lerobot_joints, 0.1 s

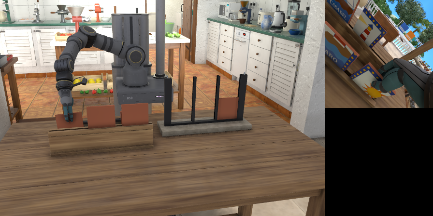R joints -90 -64 -110 90 -51 34 -17, 497 -307 876, 5 0 -100, 100 0 5, 3, tips 13 30 104, 20 46 106, 5 46 105. Torso joints 513. Base. Camera 1632 -156 1339, -92 18 -36, 19 98 1
{"j1.pos": -89.6, "j2.pos": -64.4, "j3.pos": -109.7, "j4.pos": 89.6, "j5.pos": -51.3, "j6.pos": 33.5, "j7.pos": -17.2, "grip.pos": 4, "thumb_x.pos": 12.9, "thumb_y.pos": 30.0, "thumb_z.pos": 104.1, "index_x.pos": 20.1, "index_y.pos": 46.0, "index_z.pos": 105.7, "middle_x.pos": 5.0, "middle_y.pos": 46.2, "middle_z.pos": 105.2, "t1.pos": 513.5, "forward.pos": 0.0, "left.pos": 0.0, "turn_left.pos": 0.0}

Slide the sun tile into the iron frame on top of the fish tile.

{"j1.pos": -88.2, "j2.pos": -61.3, "j3.pos": -105.5, "j4.pos": 88.5, "j5.pos": -48.5, "j6.pos": 38.4, "j7.pos": -17.5, "grip.pos": 0, "thumb_x.pos": 13.9, "thumb_y.pos": 41.9, "thumb_z.pos": 99.9, "index_x.pos": 19.0, "index_y.pos": 40.6, "index_z.pos": 103.4, "middle_x.pos": 4.7, "middle_y.pos": 41.6, "middle_z.pos": 103.1, "t1.pos": 513.6, "forward.pos": 0.0, "left.pos": -0.1, "turn_left.pos": 0.0}
